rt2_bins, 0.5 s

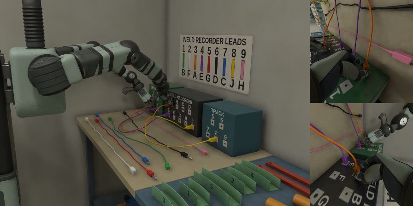R 671 123 112, 63 -2 -77, 2 100 -1, 4, tips 14 29 104, 13 54 106, 6 38 53, -8 36 47. L 668 338 49, 63 22 -75, 3 95 30, 5, tips 14 -28 104, 13 -53 106, 6 -38 53, -9 -36 47. Base. Camera -23 -1123 466, 43 87 -24, 90 -44 0

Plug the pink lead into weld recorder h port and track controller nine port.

0 82 93 156 138 138 86 213 127 121 128 127 130 128 128 128 133 128 126 133 84 126 162 122 122 163 213 128 134 129 127 124 128 128 129 133 128 129 133 128 128 128
